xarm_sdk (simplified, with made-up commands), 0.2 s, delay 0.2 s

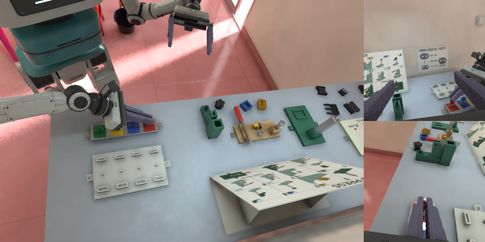R 475 98 845, 34 70 -63, 91 -42 1, 6. L 398 318 1025, 76 -64 -7, -64 -76 7, 128. Base. Camera 799 -139 1538, -31 41 -86, 61 77 15
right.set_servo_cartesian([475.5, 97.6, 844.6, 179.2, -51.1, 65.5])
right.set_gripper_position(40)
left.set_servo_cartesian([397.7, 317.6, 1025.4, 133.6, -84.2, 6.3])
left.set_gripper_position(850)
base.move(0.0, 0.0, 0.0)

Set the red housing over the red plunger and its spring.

right.set_servo_cartesian([475.6, 97.8, 841.2, 179.0, -51.0, 65.6])
right.set_gripper_position(1)
left.set_servo_cartesian([397.9, 317.6, 1025.3, 133.7, -84.2, 6.2])
base.move(-0.1, 0.0, 0.0)
